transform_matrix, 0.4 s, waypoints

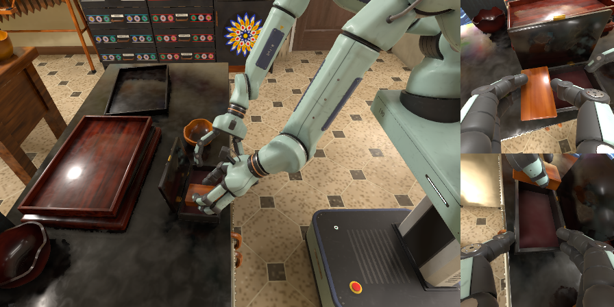R 726 -77 47, 39 63 -67, 92 -25 30, 83, tips 0 -53 177, 15 46 178, -15 58 178. L 746 67 100, 74 -11 -67, -20 -98 -6, 47, tips 0 36 176, 15 -26 176, -15 -40 178. Camera 676 515 686, 0 -71 -70, -100 1 -1
right matrix: -0.018 0.922 0.387 0.726 0.736 -0.250 0.629 -0.077 0.677 0.296 -0.674 0.047; gripper: 0.083; thumb: 0.000 -0.053 0.177; index: 0.015 0.046 0.178; middle: -0.015 0.058 0.178
left matrix: 0.648 -0.198 0.736 0.746 -0.174 -0.978 -0.110 0.067 0.742 -0.057 -0.668 0.100; gripper: 0.047; thumb: 0.000 0.036 0.176; index: 0.015 -0.026 0.176; middle: -0.015 -0.040 0.178

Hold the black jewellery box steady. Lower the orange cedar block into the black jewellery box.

right matrix: 0.002 0.928 0.371 0.725 0.733 -0.254 0.631 -0.077 0.681 0.271 -0.681 0.040; gripper: 0.066; thumb: 0.000 -0.047 0.176; index: 0.015 0.044 0.178; middle: -0.015 0.048 0.178
left matrix: 0.651 -0.166 0.740 0.749 -0.159 -0.984 -0.081 0.010 0.742 -0.065 -0.667 0.086; gripper: 0.032; thumb: 0.000 0.027 0.174; middle: -0.015 -0.024 0.175
